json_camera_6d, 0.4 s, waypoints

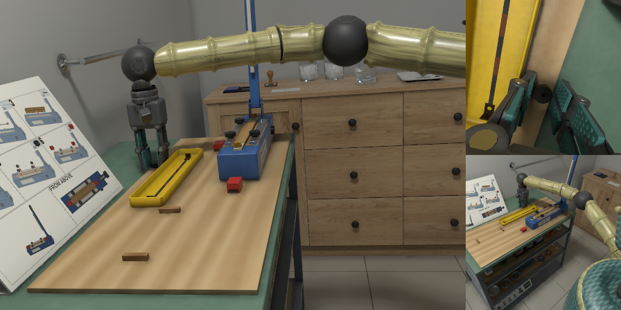R -191 11 1197, 10 96 27, -98 5 19, 31. Base. Camera 353, -10 -96 -28
{"arm": {"position": [-0.191, 0.011, 1.197], "rotation": [-0.169, 0.288, -0.942, -0.980, 0.047, 0.191], "gripper": 0.031}, "base": [0.000, 0.000, 0.000]}

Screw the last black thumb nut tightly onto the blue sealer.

{"arm": {"position": [-0.191, 0.011, 1.197], "rotation": [-0.170, 0.288, -0.942, -0.980, 0.047, 0.191], "gripper": 0.013}, "base": [0.000, 0.000, 0.000]}
